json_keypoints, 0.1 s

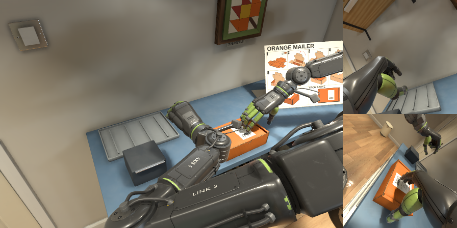R 419 -58 77, 12 14 -98, -3 99 14, 96, tips 15 -12 123, 21 105 124, 4 106 126, -13 107 122, -28 104 102. L 496 250 178, 79 1 -61, -60 -17 -78, 18, tips 15 -24 124, 16 -70 125, 7 -43 74, -10 -40 66, -22 -39 60. Base. Camera -57 514 620, 75 -33 -58, -42 -91 -4
{"right": {"points": [405.2, -75.1, 195.1, 421.2, -115.6, 69.1, 417.7, -0.8, 85.2], "thumb": [15.0, -12.0, 123.0], "index": [21.0, 105.3, 124.0], "middle": [4.0, 105.9, 126.0], "ring": [-12.7, 106.9, 121.8], "little": [-27.8, 104.3, 102.2]}, "left": {"points": [401.4, 248.9, 251.6, 484.8, 247.3, 163.3, 507.5, 253.6, 192.7], "thumb": [14.8, -23.7, 124.5], "index": [15.5, -69.6, 125.3], "middle": [6.6, -43.0, 73.6], "ring": [-9.9, -40.2, 66.0], "little": [-21.7, -39.2, 59.6]}, "base": [0.0, 0.0, 0.000]}

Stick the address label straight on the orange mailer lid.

{"right": {"points": [398.5, -75.7, 185.2, 414.3, -116.2, 59.2, 410.8, -1.3, 75.3], "thumb": [15.0, -12.1, 123.4], "index": [21.0, 106.2, 124.4], "middle": [4.0, 106.2, 125.1], "ring": [-12.7, 107.1, 122.0], "little": [-27.8, 104.4, 102.3]}, "left": {"points": [401.3, 248.6, 251.3, 484.8, 247.2, 163.0, 507.5, 253.4, 192.4], "thumb": [14.8, -24.1, 124.4], "index": [15.5, -69.4, 125.2], "middle": [6.6, -43.1, 73.8], "ring": [-9.9, -40.3, 65.3], "little": [-21.3, -39.2, 58.9]}, "base": [0.1, -0.1, 0.000]}
